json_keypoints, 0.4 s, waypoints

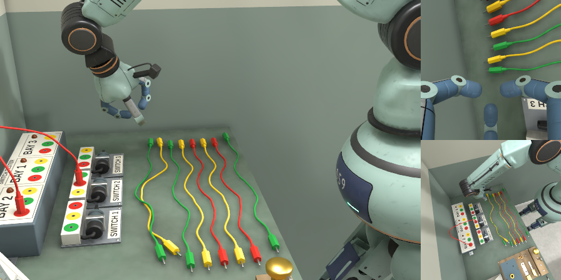R 462 -245 88, -37 -37 -85, 61 60 -52, 26, tips 0 -21 132, 18 10 132, -18 10 133. Base. Camera 455 749 483, -14 -90 -42, -99 15 0
{"arm": {"points": [505.9, -201.1, 190.6, 448.1, -259.2, 100.0, 476.1, -231.7, 76.2], "thumb": [0.0, -20.9, 132.3], "index": [18.4, 10.4, 132.3], "middle": [-18.1, 10.3, 132.8]}, "base": [0.0, 0.0, 0.000]}

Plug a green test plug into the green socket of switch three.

{"arm": {"points": [476.4, -237.6, 112.7, 419.0, -297.7, 23.2, 445.6, -269.3, -1.2], "index": [18.6, 10.4, 132.3], "middle": [-18.3, 10.3, 132.7]}, "base": [-0.1, 0.0, 0.000]}
